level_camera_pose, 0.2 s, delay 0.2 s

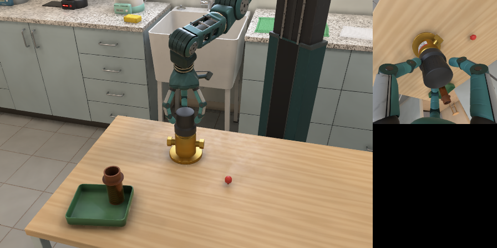R -13 596 935, 0 96 -28, 2 -28 -96, 67, tips 0 -42 152, 37 21 153, -36 21 153. Base. Camera 1603, -1 55 83, 100 1 0
R497649484500596472502472404067t500500500i500500500m500500500 B500500500

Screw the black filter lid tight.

R496649483522596484577472442067
